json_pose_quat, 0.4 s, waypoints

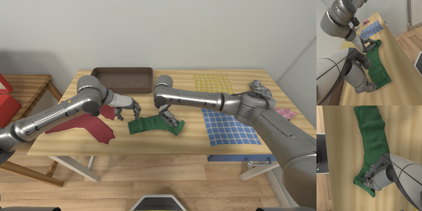R 508 -83 858, -47 -61 -64, 39 51 -76, 0, tips 17 40 135, 25 53 136, 6 54 136, -11 51 132. L 507 145 927, 0 1 -100, -29 96 1, 52, tips 13 -17 134, 25 -85 136, 7 -85 135, -12 -85 131. Base. Head 0 50. Camera 133 1 1467, 64 0 -77, 0 -100 0
{"right": {"position": [0.508, -0.083, 0.858], "rotation": [0.135, -0.292, -0.858, 0.399], "gripper": 0.000, "thumb": [0.017, 0.040, 0.135], "index": [0.025, 0.053, 0.136], "middle": [0.006, 0.054, 0.136], "ring": [-0.011, 0.051, 0.132]}, "left": {"position": [0.507, 0.145, 0.927], "rotation": [0.001, 0.145, -0.989, -0.003], "gripper": 0.052, "thumb": [0.013, -0.017, 0.134], "index": [0.025, -0.085, 0.136], "middle": [0.007, -0.085, 0.135], "ring": [-0.012, -0.085, 0.131]}, "base": [0.000, 0.000, 0.000], "head": [0.001, 0.874]}

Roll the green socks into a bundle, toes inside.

{"right": {"position": [0.510, -0.080, 0.857], "thumb": [0.019, 0.057, 0.129], "index": [0.023, 0.045, 0.132], "middle": [0.006, 0.047, 0.133]}, "left": {"rotation": [-0.005, 0.144, -0.990, -0.003], "thumb": [0.013, -0.016, 0.134], "index": [0.025, -0.084, 0.135], "middle": [0.006, -0.084, 0.136], "ring": [-0.012, -0.085, 0.132]}}
